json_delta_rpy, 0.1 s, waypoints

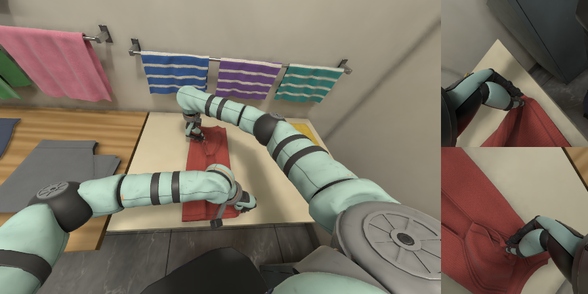R 598 -193 773, -24 -62 -74, 27 69 -67, 0, tips 12 33 105, 18 41 105, 3 39 105. L 272 -207 765, 0 0 -100, 36 93 0, 0, tips 13 -31 106, 20 -41 105, 4 -40 106. Base. Head -26 39. Camera 194 -38 1265, 53 -34 -78, -42 -90 10

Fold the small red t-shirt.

{"right": {"thumb": {"thumb_x": 5.6, "thumb_y": 33.1, "thumb_z": -18.4}, "index": {"index_x": -3.6, "index_y": -22.1, "index_z": -13.0}, "middle": {"middle_x": 1.4, "middle_y": -9.7, "middle_z": -7.1}}, "left": {"position": {"x": -2.8, "y": 3.5, "z": 8.0}, "rotation": {"roll": -0.3, "pitch": 0.5, "yaw": -0.5}, "thumb": {"thumb_x": 1.1, "thumb_y": -20.7, "thumb_z": -8.5}, "index": {"index_x": -3.8, "index_y": 12.7, "index_z": -5.9}, "middle": {"middle_x": 0.0, "middle_y": 7.1, "middle_z": -3.6}}, "base": {"forward": 0.1, "left": 0.2, "turn_left": 0.0}, "head": {"pan": 0.5, "tilt": 0.4}}
